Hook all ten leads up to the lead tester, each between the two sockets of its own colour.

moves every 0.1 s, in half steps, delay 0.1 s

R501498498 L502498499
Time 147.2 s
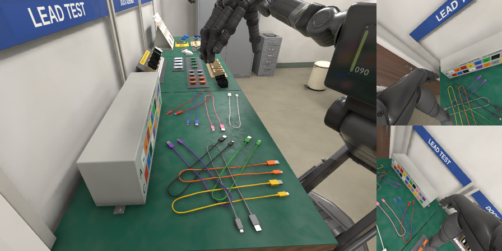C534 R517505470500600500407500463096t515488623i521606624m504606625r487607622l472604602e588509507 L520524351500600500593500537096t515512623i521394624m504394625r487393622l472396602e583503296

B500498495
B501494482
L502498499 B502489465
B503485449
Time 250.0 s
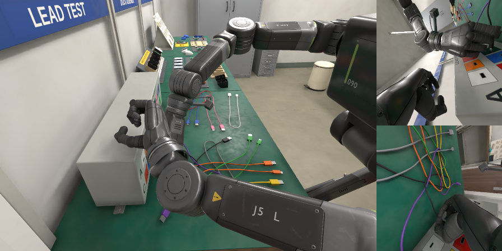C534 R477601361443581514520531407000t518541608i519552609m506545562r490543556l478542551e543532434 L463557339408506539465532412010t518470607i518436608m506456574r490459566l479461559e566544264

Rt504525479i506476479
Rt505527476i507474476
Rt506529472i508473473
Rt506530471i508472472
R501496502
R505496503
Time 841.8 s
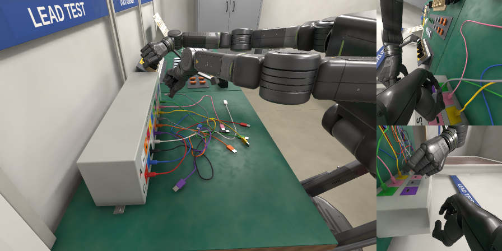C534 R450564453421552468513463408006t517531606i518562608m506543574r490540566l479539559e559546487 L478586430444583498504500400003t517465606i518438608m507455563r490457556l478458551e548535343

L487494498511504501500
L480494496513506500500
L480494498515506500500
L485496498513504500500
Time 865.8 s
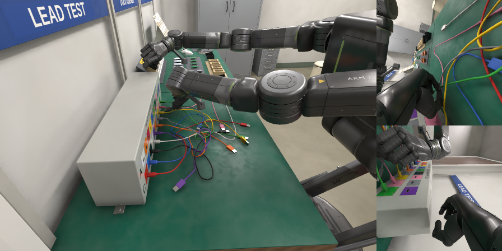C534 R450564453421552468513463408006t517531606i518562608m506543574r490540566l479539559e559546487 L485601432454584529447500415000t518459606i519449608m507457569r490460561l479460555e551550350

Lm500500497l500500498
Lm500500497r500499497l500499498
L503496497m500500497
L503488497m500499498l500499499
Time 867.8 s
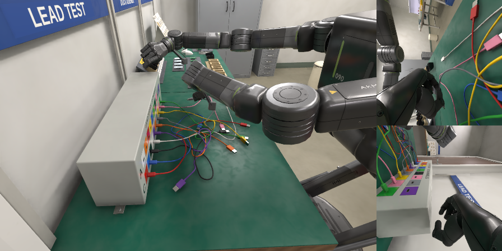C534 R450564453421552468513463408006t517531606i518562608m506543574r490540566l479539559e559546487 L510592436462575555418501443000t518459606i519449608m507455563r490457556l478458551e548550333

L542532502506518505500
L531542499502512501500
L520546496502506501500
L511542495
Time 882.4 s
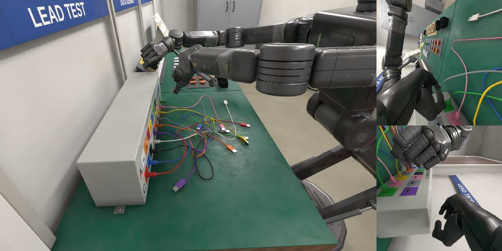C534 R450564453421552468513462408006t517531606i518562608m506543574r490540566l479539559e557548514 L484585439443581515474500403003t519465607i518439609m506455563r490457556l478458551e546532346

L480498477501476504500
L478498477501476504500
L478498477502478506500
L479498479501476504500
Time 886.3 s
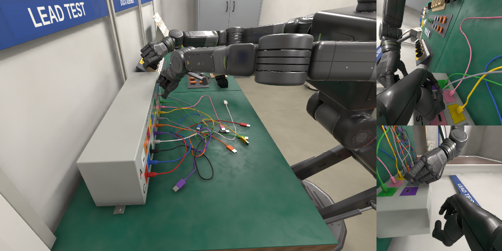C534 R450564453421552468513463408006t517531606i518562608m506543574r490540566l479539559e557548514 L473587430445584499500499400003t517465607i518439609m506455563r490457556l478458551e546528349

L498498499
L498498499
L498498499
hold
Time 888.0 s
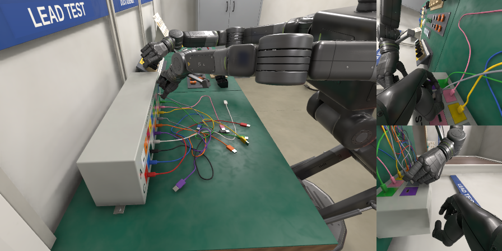C534 R450564453421552468513462408006t517531606i518562608m506543574r490540566l479539559e557548513 L472588430443582499499498400002t515464606i518438609m506455563r490457556l478458551e546529349

L505498496508500498500
L507498496513500496500
L506500494521500494500
L506500492524500495500t507473480i508532471
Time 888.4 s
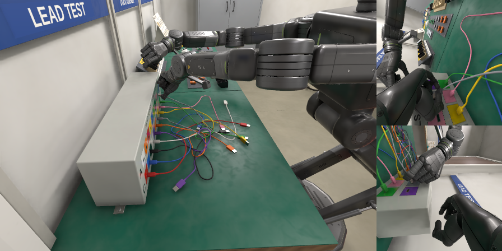C534 R450564453421552468513462408006t517531606i518562608m506543574r490540566l479539559e557548513 L472588430444583504500504400002t514464606i518438609m506455563r490457556l478458551e546530347

L502500493518498497500
hold
L502496499502500499500
hold
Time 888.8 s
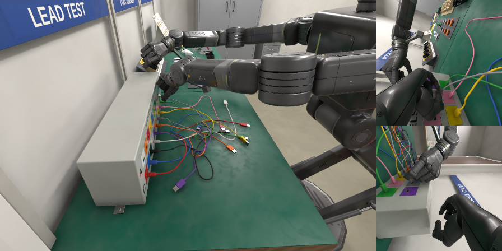C534 R450564453421552468513463408006t517531606i518562608m506543574r490540566l479539559e557548514 L472588430446583512501514401002t515464606i518438609m506455563r490457556l478458551e547535342

hold
hold
hold
L504496501495496504500
L504496501492492507500
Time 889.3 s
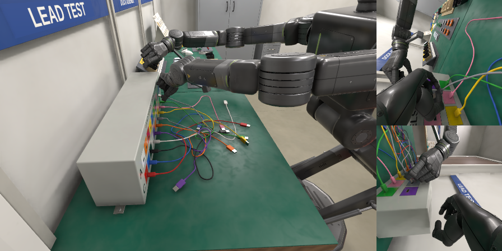C534 R450564453421552468513463408006t517531606i518562608m506543574r490540566l479539559e557548514 L472588430446583512501514401003t515464606i518438609m506455563r490457556l478458551e547535342

L502494501
hold
L499498498
L499498498
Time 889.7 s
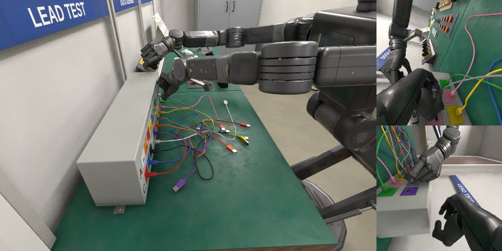C534 R450564453421552468513462408006t517531606i518562608m506543574r490540566l479539559e557548514 L472588430443582507503511401003t515464606i518438609m506455563r490457556l478458551e547531344

L499498498
hold
L502498499
hold
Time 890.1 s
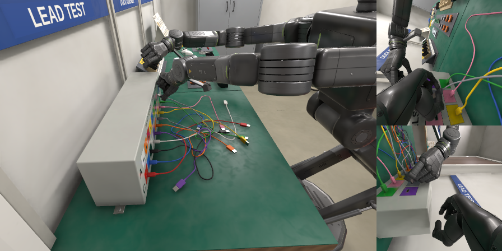C534 R450564453421552468513462408006t517531606i518562608m506543574r490540566l479539559e557548514 L472588430443582507503510401003t515464606i518438609m506455563r490457556l478458551e546531344

hold
hold
hold
L502496499503494503500
L502494499506490506500e501470504
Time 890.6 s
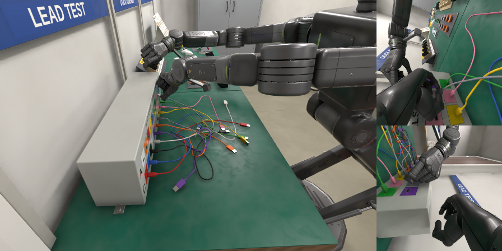C534 R450564453421552468513462408006t517531606i518562608m506543574r490540566l479539559e557548514 L472588430443582507504511401003t515464606i518438609m506455563r490457556l478458551e546532344

L504492499507492510500
L504490499503496510500e501478502
L503490497501498510500e500490500
L501490498499498511500e501502496
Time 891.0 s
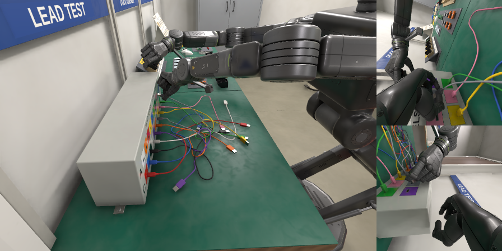C534 R450564453421552468513462408006t517531606i518562608m506543574r490540566l479539559e557548514 L472587430438578506507514401003t516465606i518439609m506455563r490457556l478458551e547526344

L501490498499498511500t507472480e501504496
L501492498500498508500e500510494
L499494496500498506500e499506498
L499498496499500504500t504471478i508530475e499510498
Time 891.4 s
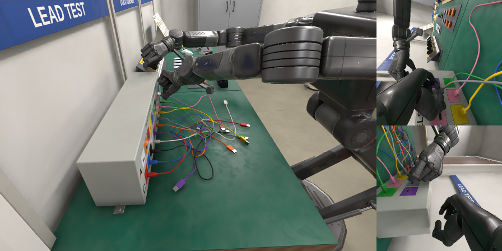C534 R450564453421552468513462408006t517531606i518562608m506543574r490540566l479539559e557548514 L471585430433574506508514401003t519466608i518440606m506455563r490457556l478458551e547526343

Lt503469472i504521490e500506500
Lt504468470i499507512
Lt497505503i494481526m500500502r500500502l501500501
Lm500501506r500502505l501501504
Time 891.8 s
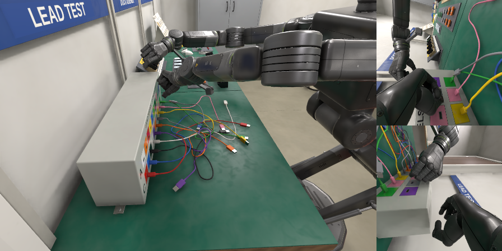C534 R450564453421552468513462408006t517531606i518562608m506543574r490540566l479539559e557548514 L471585430432573505507514401000t518452605i525471586m506455563r490457556l478458551e547527343

Lm500501508r500502506l501502506
Lm500501507r500502506l501502506
Lm500500505r500501504
Lr500500503l500500502
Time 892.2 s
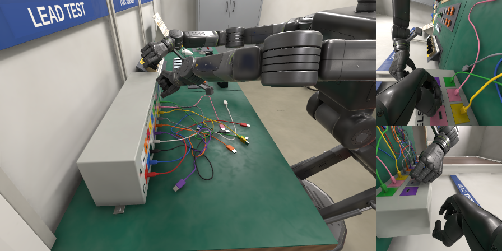C534 R450564453421552468513462408006t517531606i518562608m506543574r490540566l479539559e557548514 L471585430432573505507514401000t513456608i522461598m507457571r490460563l479461557e547527343

Lm500500502r500500502l500500501
Ll500500501
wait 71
L513496500495506497500e500482508
L520492504490514495500e500476513
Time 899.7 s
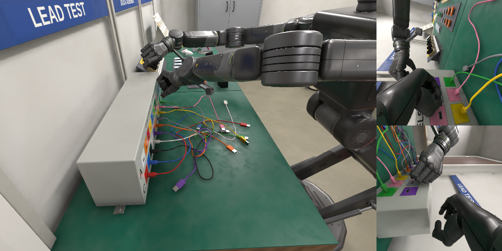C534 R450564453421552468513462408006t517531606i518562608m506543574r490540566l479539559e557548514 L471585430432573505507514401000t513457608i522461598m507457574r490460566l479461559e547527343

L530488510487520491500
L535488510484524488500
L537488512486526488500
L533492513486528488500
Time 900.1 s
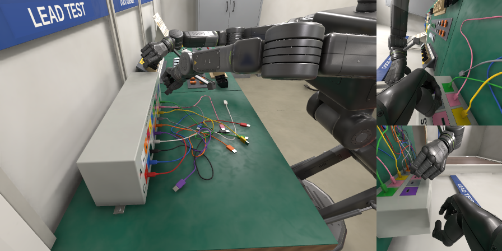C534 R450564453421552468513462408006t517531606i518562608m506543574r490540566l479539559e557548514 L476584432438578507494504400000t513457608i522461598m507457574r490460566l479461559e547524344

L527498515490528486500
L524504518492530488500
L520508517494530487500
L517506516495530489500
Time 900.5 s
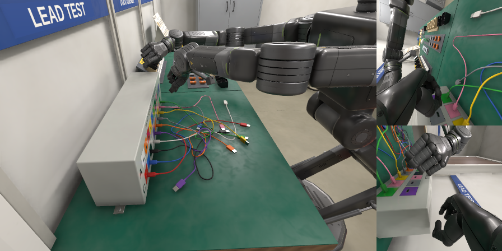C534 R450564453421552468513462408006t517531606i518562608m506543574r490540566l479539559e557548514 L482585436447584513474499403000t513457608i522461598m507457574r490460566l479461559e546531345

L518506518497530489500
L520506517497530489500
L518506518494528487500
L517506516495526489500
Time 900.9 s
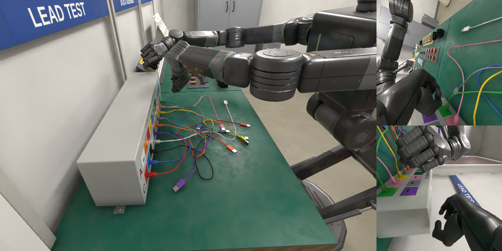C534 R450564453421552468513462408006t517531606i518562608m506543574r490540566l479539559e557548514 L485586440458588520455499411000t513457608i522461598m507457574r490460566l479461559e546537353

L514504512495522491500
L511502507498516494500
L507500502
hold
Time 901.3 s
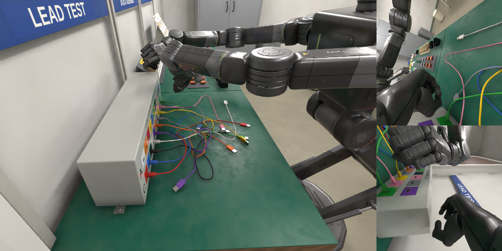C534 R450564453421552468512462408006t517531606i518562608m506543574r490540566l479539559e557548514 L488588442466591524443500418000t513457608i522461598m507457574r490460566l479461559e546539363

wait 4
Li498491509
Lt504502501i497485514
Lt502511508i494473524
Lt500531516i493452529
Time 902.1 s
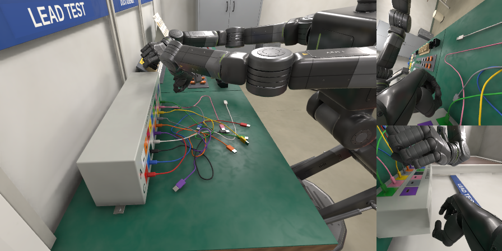C534 R450564453421552468513462408006t517531606i518562608m506543574r490540566l479539559e557548514 L488588442466591523443500418000t513457609i522461598m507457574r490460566l479461559e546539363

Lt501545513i494442521
Lt502542505i498462503
hold
Lt502511498i501492498
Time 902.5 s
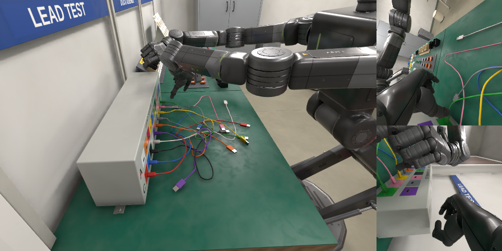C534 R450564453421552468513462408006t517531606i518562608m506543574r490540566l479539559e557548514 L488588442466591523443500418057t513501625i515403626m507457574r490460566l479461559e546539363

hold
hold
Li500498499
hold
hold
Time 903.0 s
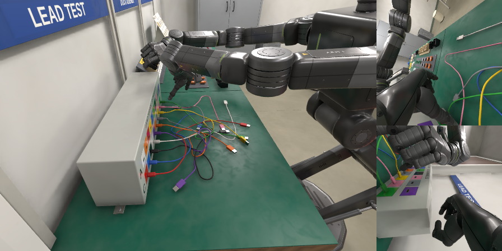C534 R450564453421552468513462408006t517531606i518562608m506543574r490540566l479539559e557548514 L488588442466591523443500418070t515512623i515397625m507457574r490460566l479461559e546539363

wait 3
L502502499t500492501i500503500
L500508500t500486501i500509500
L501512502t500485501i500509500
L500510500t500487500i500506499
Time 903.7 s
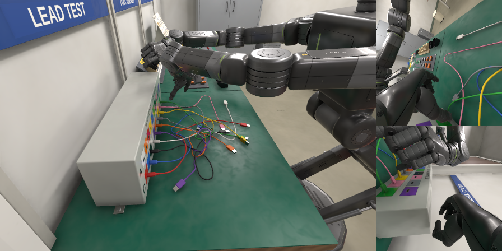C534 R450564453421552468513462408006t517531606i518562608m506543574r490540566l479539559e557548514 L488589443466591523443500418055t515501624i515406627m507457574r490460566l479461559e546540364

L501510502500500500500t500487500i500508499e503500516
L500510500t500486500i500511500
L500510500t500488500i500511500
L500510500t500490500i500512500
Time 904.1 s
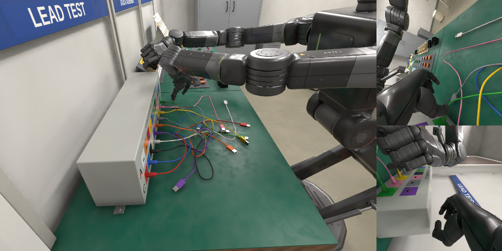C534 R450564453421552468513462408006t517531606i518562608m506543574r490540566l479539559e557548514 L487592443466591523443500418033t515485624i515418626m507457574r490460566l479461559e547540366

L500510500t500492500i500512500
L502510499t500496500
L502506499t501488497i501514497m500500499r500500499l500500499
Lt500501500i499502500m500500501r500500501l500500501
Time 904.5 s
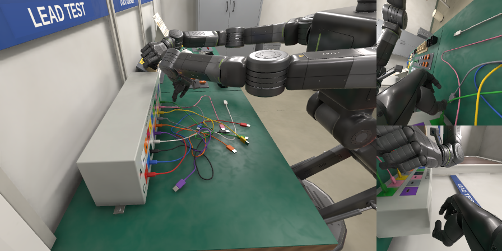C534 R450564453421552468513462408006t517531606i518562608m506543574r490540566l479539559e557548514 L486594443466591523443500418017t515476624i516431626m507457574r490460566l479461559e547542367

Lt500499500i500503500m500500501r500500501
Lt502481494i503519493m500500499r500500499l501500499
Lt500500501i500499500m500499500r500499500l501500500
Lt499504502r500500501
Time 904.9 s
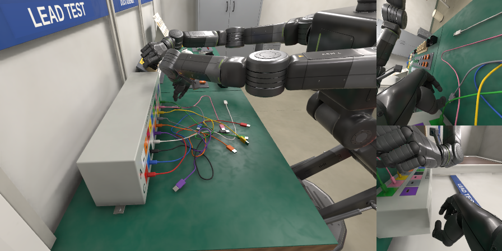C534 R450564453421552468513462408006t517531606i518562608m506543574r490540566l479539559e557548514 L486595444466591523443500418000t516463621i517446622m507457573r490460565l479461559e547542368

Lt499510503r500500501
Li499496501
hold
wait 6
L506510498
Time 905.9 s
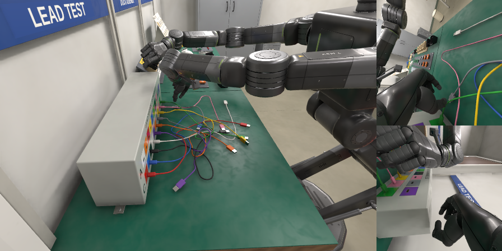C534 R450564453421552468513462408006t517531606i518562608m506543574r490540566l479539559e557548514 L486595444466591523443500418013t515472624i515434625m507456574r490460566l479461560e547542368

L506524500
L503528497
L500522492
L496518487
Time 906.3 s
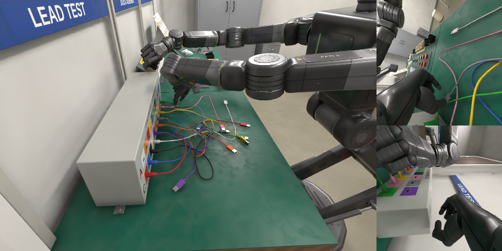C534 R450564453421552468513462408006t517531606i518562608m506543574r490540566l479539559e557548514 L487599444466591523443500418013t515472624i515434625m507456574r490460566l479461560e547544369

L495516485
L496514487
L499514490
L501510496
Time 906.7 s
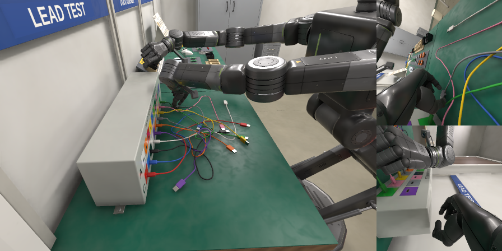C534 R450564453421552468513462408006t517531606i518562608m506543574r490540566l479539559e557548514 L485602442466591523443500418012t514472624i515434625m507456574r490460566l479461560e548546369

L503504497t502502500
hold
Lt503503501
hold
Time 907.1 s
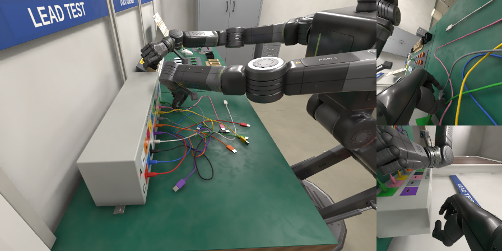C534 R450564453421552468513462408006t517531606i518562608m506543574r490540566l479539559e557548514 L485604441466591523443500418012t513472624i515434625m507456574r490460566l479461560e548547370

Lt504503501
hold
Lt502495500i500505500
L503500497
Li500505500
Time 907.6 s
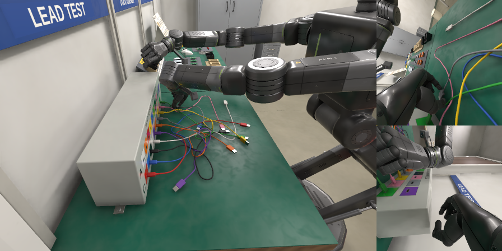C534 R450564453421552468513462408006t517531606i518562608m506543574r490540566l479539559e557548514 L485604441466591523443500418013t514472624i515434625m507456574r490460566l479461560e548547370

Lt501496500i501505500
Lt501499500i500501500
Lt502490497i502511496m500501499r500500499l500500499
Lt503479493i504522492m500500497r500500497l500500497
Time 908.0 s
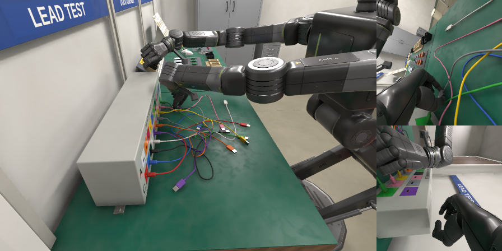C534 R450564453421552468513462408006t517531606i518562608m506543574r490540566l479539559e557548513 L485604441466591523443500418005t514467624i515439626m507456574r490460566l479461560e548547370

Lt504472488i505528487
Lt503475490i504525489m500500497r500500497l501500497
Lt504473488i504527487m500500497r500500497l501499497
Lt504476490i504525489m500500497r500500497
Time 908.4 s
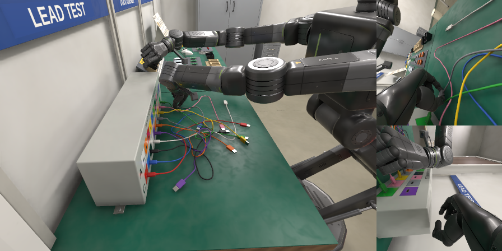C534 R450564453421552468513462408006t517531606i518562608m506543574r490540566l479539559e557548514 L485604441466591523443500418002t514465624i517441625m507456571r490460563l479461557e548547370

Lt503483494i503518493m500500497r500500497l500500498
Lt502488497i502513496m500500497r500500497l500500498
Lm500500497l500500498
L504494499m500500497r500499498l500499498
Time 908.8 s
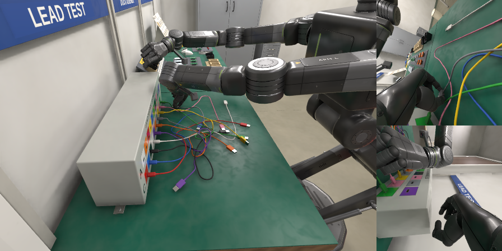C534 R450564453421552468513462408006t517531606i518562608m506543574r490540566l479539559e557548514 L485604441466591523443500418003t514466624i516441625m507456567r490460559l479460554e548547370

L504484499t502486495i502514495m500500497r500499498
L506470500
L509456502
L509450502m500499499r499499499l500499499
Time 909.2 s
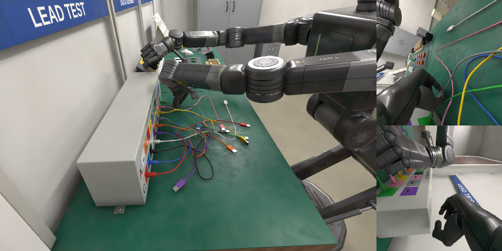C534 R450564453421552468513462408006t517531606i518562608m506543574r490540566l479539559e557548514 L485601442466591523443500418003t514466624i516441626m507456564r490459557l479459552e548546369

L508450500
L508462500
Lr500498499e497484503
hold
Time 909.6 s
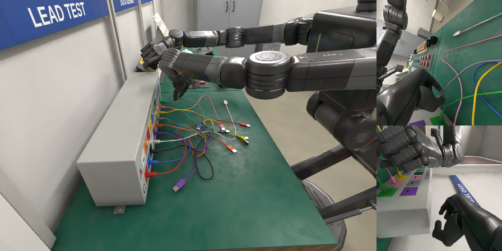C534 R450564453421552468513462408006t517531606i518562608m506543574r490540566l479539559e557548514 L486593442466591523443500418004t514466624i516441626m507455563r490458556l478458551e547542366

L502498499
hold
hold
hold
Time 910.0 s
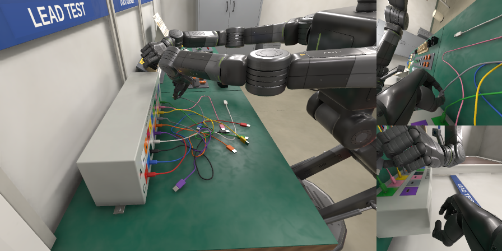C534 R450564453421552468513462408006t517531606i518562608m506543574r490540566l479539559e557548514 L486592442466591523443500418004t514466624i516441626m507455563r490457556l478458551e547540366

L501488496501492504500t504479493i504521492r500500501
L500476492502484506500t504472489i505527488
L497464489505474509500i505528487
L497462489507470510500t505472488
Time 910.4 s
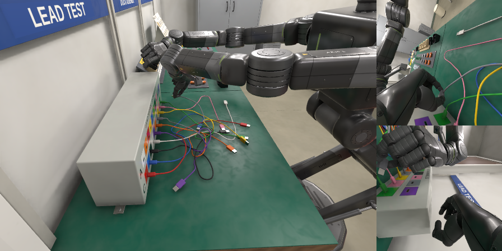C534 R450564453421552468513462408006t517531606i518562608m506543574r490540566l479539559e557548514 L486590442462590521449499414002t513465624i517441626m507455563r490457556l478458551e546539362

L494466487507470510500r500500499
L493474485507472510500
L492482486505474509500
L491488484504476507500
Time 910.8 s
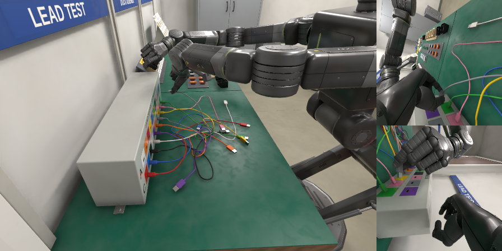C534 R450564453421552468513462408006t517531606i518562608m506543574r490540566l479539559e557548514 L483584439452586517468500405003t513465624i516441626m507455563r490457556l478458551e546534351

L488494483504478507500e502476480
L487498479506478506500
L487498479504478507500
L488498481504476505500
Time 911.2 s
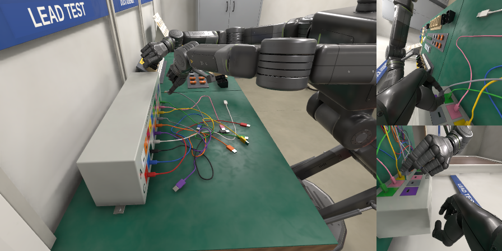C534 R450564453421552468513462408006t517531606i518562608m506543574r490540566l479539559e557548514 L481583436447584512481502402003t513465624i516441626m507455563r490457556l478458551e546529346

L488498481504476507500
L488498481504478507500
L490498482504482505500
L492498486503484503500
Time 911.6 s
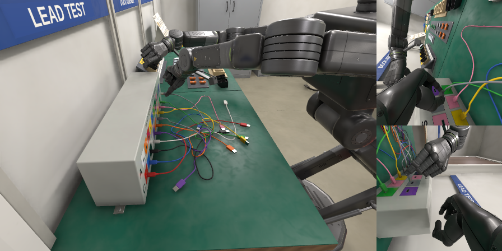C534 R450564453421552468513462408006t517531606i518562608m506543574r490540566l479539559e557548514 L477583432441581505498504400003t513465624i516441626m507455563r490457556l478458551e547523345

hold
hold
hold
L501498498
L499498498
